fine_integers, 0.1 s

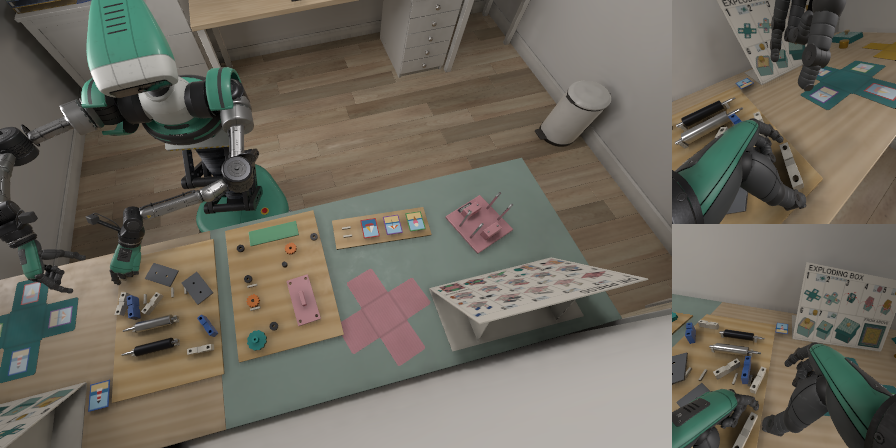R 660 -211 162, 4 44 -90, 100 -9 0, 56, tips 15 -2 124, 15 95 125, 6 44 74, -10 40 66, -22 39 59. L 607 -159 36, -7 -43 -90, -99 16 0, 57, tips 15 2 125, 15 -95 125, 6 -43 74, -10 -40 66, -22 -39 60. Base. Camera 978 552 1021, -43 0 -90, 7 100 -4
66023,-21115,16224,-20607,-18874,-4761,5615,1512,-196,12410,1549,9487,12507,626,4350,7431,-998,4026,6610,-2173,3919,5919,60668,-15862,3613,17943,-21110,4134,5662,1510,232,12483,1527,-9518,12542,617,-4342,7393,-996,-3993,6573,-2162,-3898,5954,0,0,0

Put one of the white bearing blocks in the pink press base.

66013,-21108,16245,-20604,-18876,-4764,5590,1517,-216,12406,1554,9506,12504,624,4351,7441,-1007,4023,6571,-2153,3919,5920,60650,-16142,2977,17954,-21104,4173,5388,1510,32,12483,1526,-9118,12542,615,-4353,7412,-998,-3994,6583,-2097,-3913,5878,0,1,1
